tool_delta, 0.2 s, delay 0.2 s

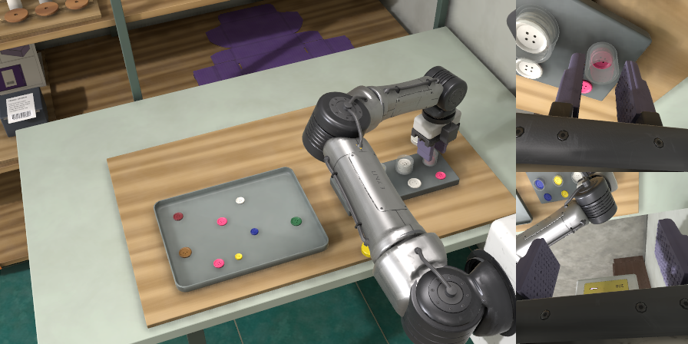R 343 664 1155, 0 100 0, 95 0 32, 94. L 339 1054 1098, 0 100 0, 82 0 57, 32. Base. Camera 1949, -4 71 70, 100 5 0

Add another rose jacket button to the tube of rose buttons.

L517450483500500501500 B500500500
